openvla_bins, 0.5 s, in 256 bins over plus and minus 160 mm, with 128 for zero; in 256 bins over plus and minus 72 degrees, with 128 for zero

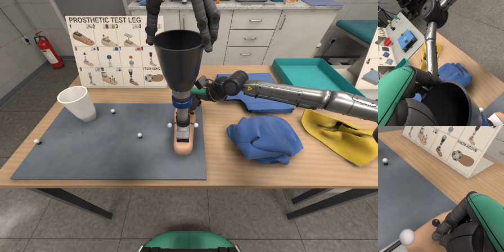R -17 -48 568, -42 72 55, -49 -69 54, 0, tips 9 51 120, 18 48 124, 6 44 73, -10 40 66, -22 39 59. L -19 -159 284, 0 64 77, -98 -15 13, 96, tips 15 10 124, 22 -103 125, 4 -102 126, -12 -98 122, -28 -98 105. Base. Head 0 42. Camera 1267, 0 -64 -77

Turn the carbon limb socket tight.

128 127 128 128 128 128 0 128 128 128 128 128 128 128 128 128 128 128 128 128 128 128 129 128 129 128 65 53 255 128 134 126 128 120 124 128 124 127 128 120 126 128 122 125 128 128 128 128 128
